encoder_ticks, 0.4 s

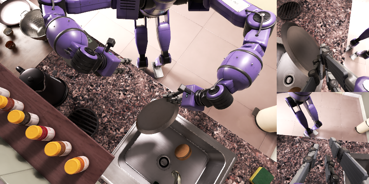R joints -35 118 82 95 145 -101 88, 438 -267 1164, -30 47 -83, 81 59 4, 25. L joints 135 49 -95 71 -35 76 -67, 623 -71 1093, -26 -49 -83, -93 37 8, 2. Torso joints 389. Camera 804 -252 1888, -29 5 -96, 16 99 0
1644,3389,2983,3127,3694,896,3045,25,3587,2610,963,2855,1647,2917,1282,2,389

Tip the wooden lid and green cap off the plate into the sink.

1715,3245,3005,3278,3725,845,3129,25,3536,2523,971,2683,1718,2947,1368,0,389
